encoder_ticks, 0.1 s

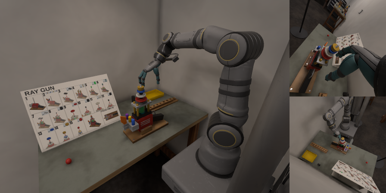R joints -24 -2 -34 97 37 79 -85, 420 43 265, 1 0 -100, 35 94 1, 68, tips 13 -2 105, 20 75 106, 6 81 105. Torso joints 437. Base. Camera -79 437 507, 73 -52 -45, -59 -80 -3
1775,2030,1664,3155,2464,2943,1078,68,13,-2,105,20,75,106,6,81,105,437,0,0,2048

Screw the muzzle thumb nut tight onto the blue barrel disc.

1752,2052,1689,3137,2472,2917,1114,69,13,-2,105,20,79,106,6,81,105,437,0,0,2048
